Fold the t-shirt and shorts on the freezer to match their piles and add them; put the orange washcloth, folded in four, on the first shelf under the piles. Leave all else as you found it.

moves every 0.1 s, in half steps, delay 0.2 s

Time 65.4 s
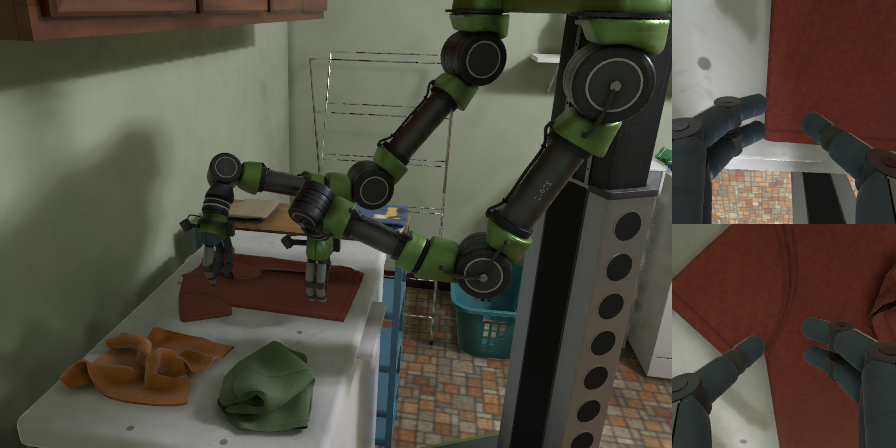C521 R429646538501600500522500597029t500476646i512522647m488522646e519597575 L495646527500600500523500597026t500522645i512479646m488479646e572612491

R454510430 L532506499
R467506447 L526506500
R483502468 L516502499
hold
R500498498
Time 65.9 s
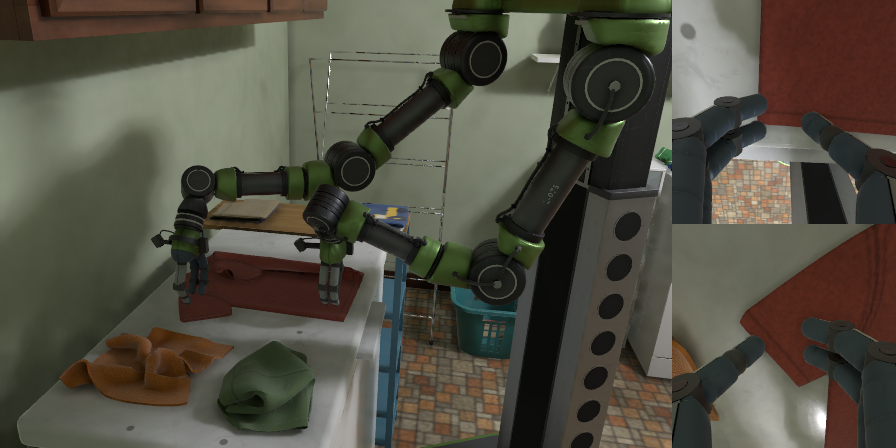C521 R421648526500600500522500597029t500476646i512522647m488522646e508584567 L500648527500600500523500597026t500522645i512479646m488479646e577614490

R502498500
hold
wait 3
L502500498
hold
hold
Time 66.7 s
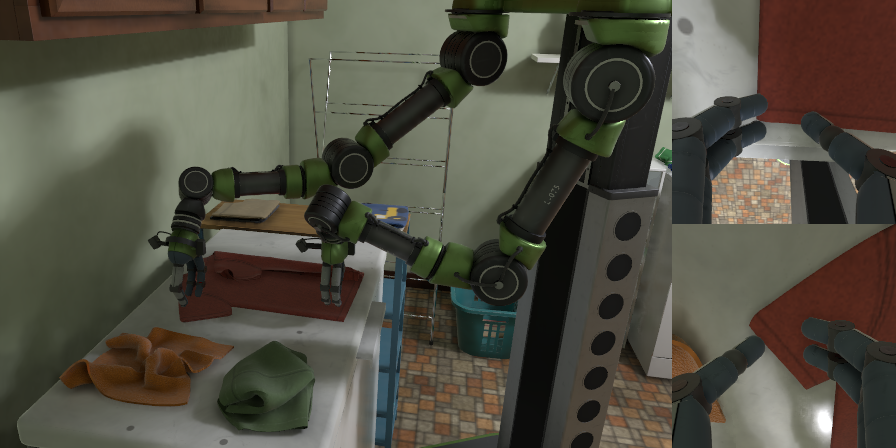C521 R421648525500600500522500597029t500476646i512522647m488522646e508583567 L500648527500600500523500597026t500522645i512479646m488479646e577614490

hold
R502506500 L502506500
R502514500 L502514500
R502526498 L500526500500500502500
R502532498 L500534500
R503532495 L500532500
R504524497 L502526500
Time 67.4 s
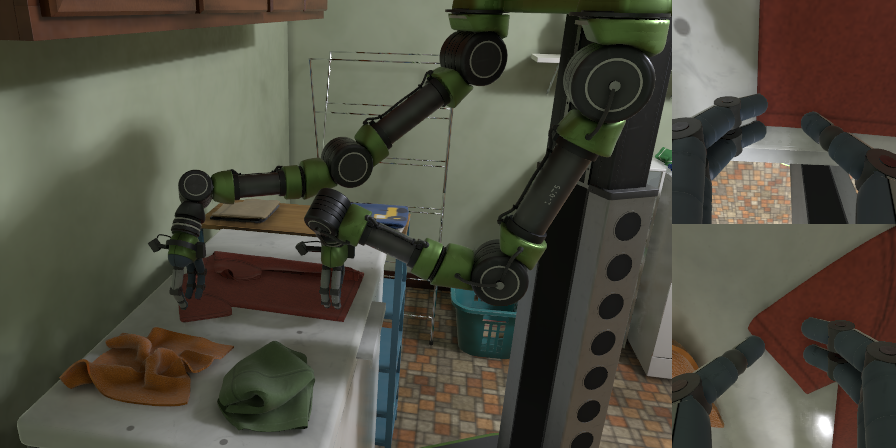C521 R420651525500600500522500597029t500476646i512522647m488522646e507582567 L500651527500600500523500597026t500522645i512479646m488479646e578615489

L502514500
R504504499
hold
hold
L502500500500498500500
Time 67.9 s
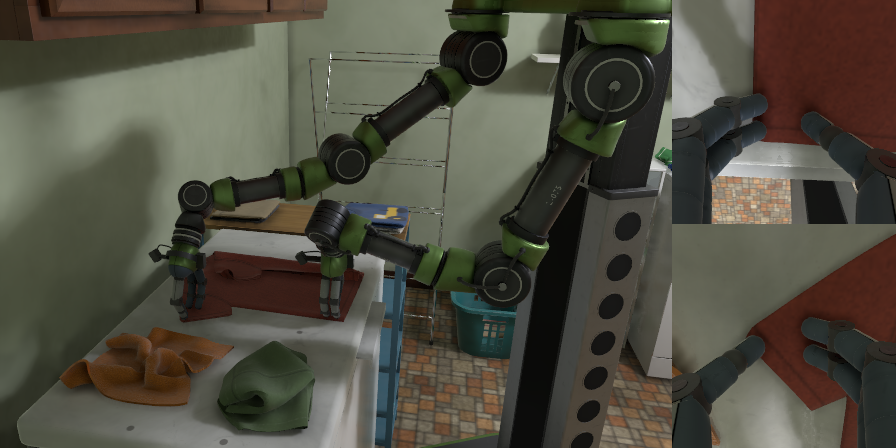C521 R420655525500600500522500597029t500476646i512522647m488522646e506580566 L500655527500600500523500597026t500522645i512479646m488479646e579615489

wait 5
R504496499
hold
hold
hold
hold
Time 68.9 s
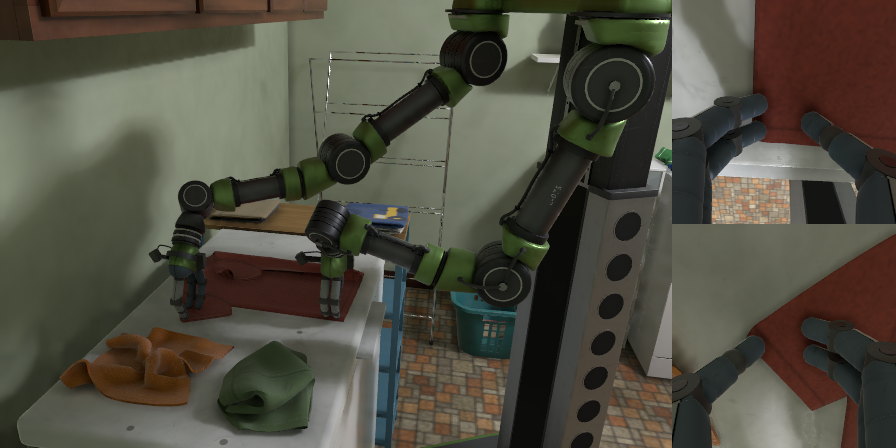C521 R420655525500600500522500597029t500476646i512522647m488522646e506580566 L500655527500600500522500598026t500522645i512479646m488479646e579615489

R504500499 L502500500
R504502499 L502502500
R504504499 L502504500
R502504502 L502506500
R502506502 L502506500
R504506501 L502506500
L502508500
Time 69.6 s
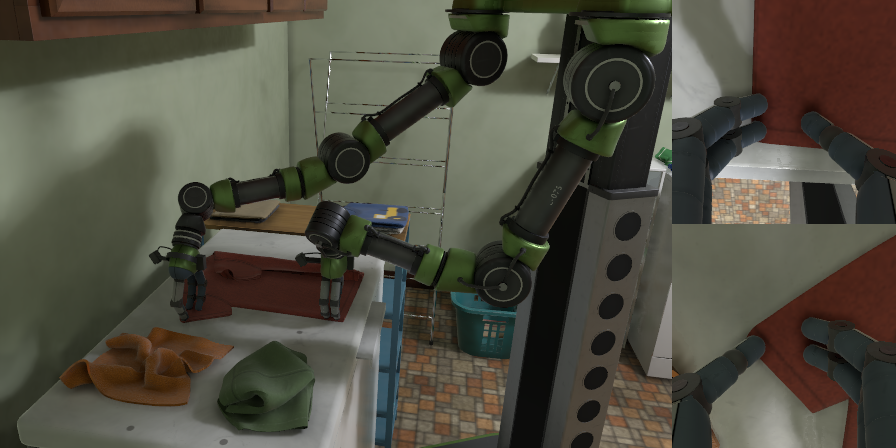C521 R420656525500600500522500597028t500477645i512522647m488522646e505580566 L500656527500600500522500598025t500522645i512479646m488479646e579615489

Ri500501500 L502506500
Lt500501501
hold
R504504501
hold
Rm500500501 L502506498500500500500
Lt500502501
Lm500499501
Rt500502500i500498500m500497500 L502506500t500499501i500502501m500501501
